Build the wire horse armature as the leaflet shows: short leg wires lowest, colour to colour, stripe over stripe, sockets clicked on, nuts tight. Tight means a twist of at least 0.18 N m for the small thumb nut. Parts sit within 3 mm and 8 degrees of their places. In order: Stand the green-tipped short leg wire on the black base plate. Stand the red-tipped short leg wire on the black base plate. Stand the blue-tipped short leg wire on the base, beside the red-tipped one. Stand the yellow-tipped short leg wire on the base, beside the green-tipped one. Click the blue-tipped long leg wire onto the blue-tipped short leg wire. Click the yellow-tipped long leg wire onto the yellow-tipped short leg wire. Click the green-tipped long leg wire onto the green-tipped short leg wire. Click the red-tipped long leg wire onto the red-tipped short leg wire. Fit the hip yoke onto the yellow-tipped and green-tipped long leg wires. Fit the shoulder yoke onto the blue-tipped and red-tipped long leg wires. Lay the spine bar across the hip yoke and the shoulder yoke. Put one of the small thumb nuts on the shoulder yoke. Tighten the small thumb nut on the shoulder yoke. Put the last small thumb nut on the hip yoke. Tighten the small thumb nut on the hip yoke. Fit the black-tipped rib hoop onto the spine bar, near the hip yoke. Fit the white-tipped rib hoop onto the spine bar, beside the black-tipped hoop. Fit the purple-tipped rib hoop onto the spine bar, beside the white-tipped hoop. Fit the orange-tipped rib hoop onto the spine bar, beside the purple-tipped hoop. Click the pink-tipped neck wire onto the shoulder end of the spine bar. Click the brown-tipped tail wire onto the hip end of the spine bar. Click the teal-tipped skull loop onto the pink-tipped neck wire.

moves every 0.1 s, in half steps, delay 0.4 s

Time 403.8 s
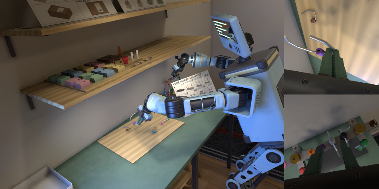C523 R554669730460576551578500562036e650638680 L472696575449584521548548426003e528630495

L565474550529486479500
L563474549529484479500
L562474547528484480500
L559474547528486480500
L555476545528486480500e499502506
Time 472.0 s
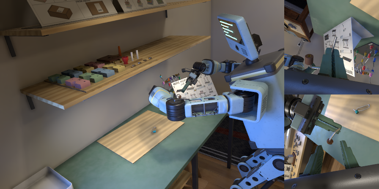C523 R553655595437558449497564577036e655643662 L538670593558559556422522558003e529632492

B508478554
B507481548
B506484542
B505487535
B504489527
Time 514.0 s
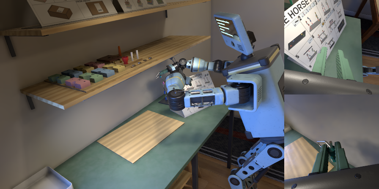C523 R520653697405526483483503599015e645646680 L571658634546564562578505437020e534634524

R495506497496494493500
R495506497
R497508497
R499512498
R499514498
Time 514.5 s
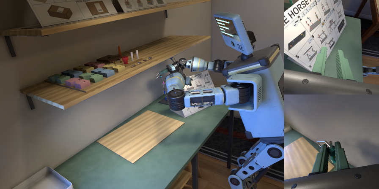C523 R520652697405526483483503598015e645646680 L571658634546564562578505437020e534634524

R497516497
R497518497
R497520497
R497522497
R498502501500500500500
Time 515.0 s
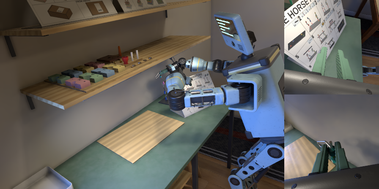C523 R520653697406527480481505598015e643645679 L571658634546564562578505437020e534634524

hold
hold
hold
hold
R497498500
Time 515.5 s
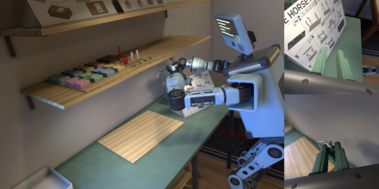C523 R520653697406526481481505598015e643645679 L571659634546564562578505437020e534634524

R497496500502498499500
R499494498503492495500
R500496497505488491500
R502498499505490491500
R502498499505490491500
R502500499505492493500
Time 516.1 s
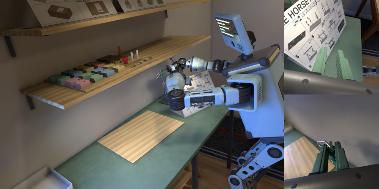C523 R520652697406527480481504598015e643645679 L571658634546564562578505437020e534634524

hold
R501502502502498499500
hold
hold
hold
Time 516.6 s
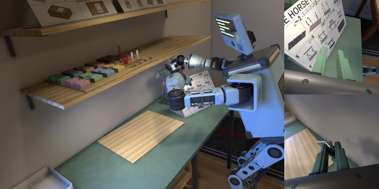C523 R520652696410535473471502596015e637638675 L571658634546564562578505437020e534634524

hold
R502500499
R502500499499500498500
R503502500
R502502499
R501506502
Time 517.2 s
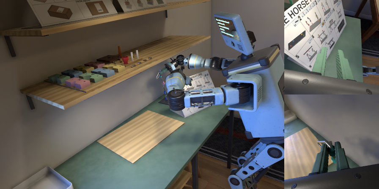C523 R520652697411536472471501596015e636637674 L571658634546564562578505437020e534634524

R500506500
R500506500
R500506500
R500506500
R500508500
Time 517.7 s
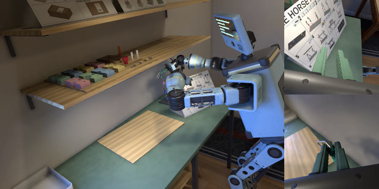C523 R521652696411536472471502596015e637638675 L571658634546564562578505437020e534634524

R500510500
R500512500
R500512500
R502508499
R502508499
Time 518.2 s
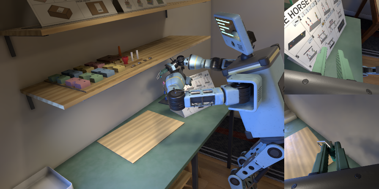C523 R521653696411536472471502596015e637638674 L571658634546564562578505437020e534634524

R500510500
R500512500
R500516500
R500520500
R500524500
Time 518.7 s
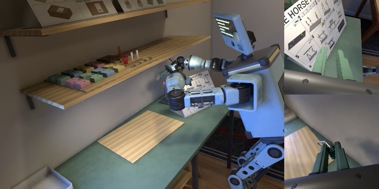C523 R521655696411536472471502596015e637640674 L571658634546564562578505437020e534634524

R498502501500500500500
hold
hold
hold
hold
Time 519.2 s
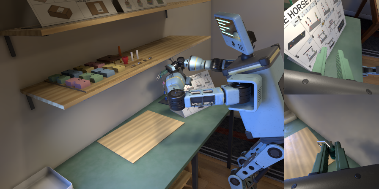C523 R521656696410534472471502596015e637640674 L571658633546564562578505437020e534634524

R500500500500500500517
hold
hold
hold
hold
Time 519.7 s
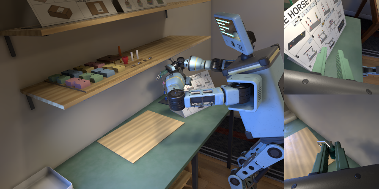C523 R520656696410534472471502596015e637640674 L571658633546564562578505437020e534634524

R511496504
R528490508
R550486513
R567486512
R579490508
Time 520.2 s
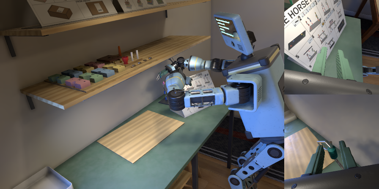C523 R521656696410534472471502596032e637640674 L571658634546564562578505437020e534634524

R581496498
R571500496
R560502494499498498500
R545502494
R530502496
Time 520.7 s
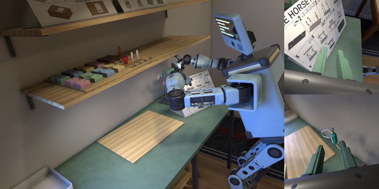C523 R536652699410534473471501596032e655645687 L571658634546564562578505437020e534634524

R517502499
hold
hold
hold
hold
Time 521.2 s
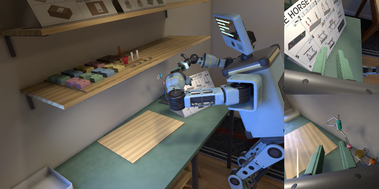C523 R549652698410534472471502596032e672648693 L571658634546564562578505437020e534634524

hold
hold
hold
hold
hold
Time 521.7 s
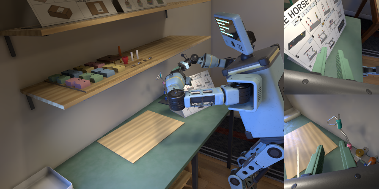C523 R550653698410534472471502596032e672648694 L571658634546564562578505437020e534634524

hold
hold
hold
hold
hold
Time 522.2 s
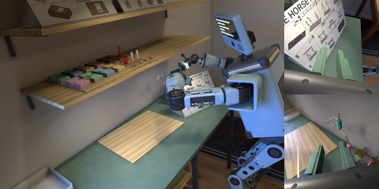C523 R550653698410534472471502596032e672648694 L571658634546564562578505437020e534634524

done
